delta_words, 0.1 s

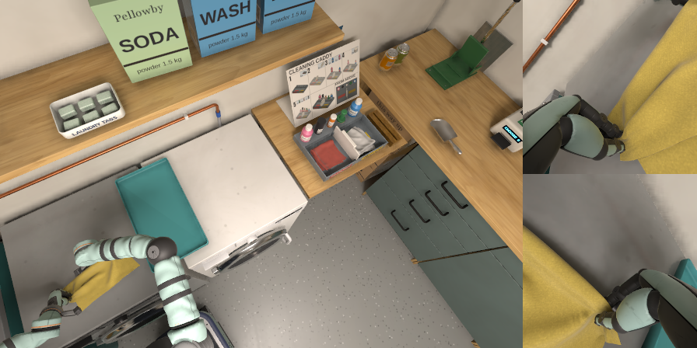R -548 1207 148, 30 92 -26, -49 38 79, 0, tips 13 32 105, 19 41 105, 3 41 105. L -692 1221 -17, -2 100 3, 61 3 -79, 0, tips 12 -31 105, 20 -41 105, 4 -38 104. Base. Camera 1234, 4 92 39, 100 -4 0

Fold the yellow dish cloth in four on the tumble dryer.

R left 1t501513496i498491496m500497498 L left 2 down 5 away 1 tipaway 0t502487496i497509497m500500500 B500500500
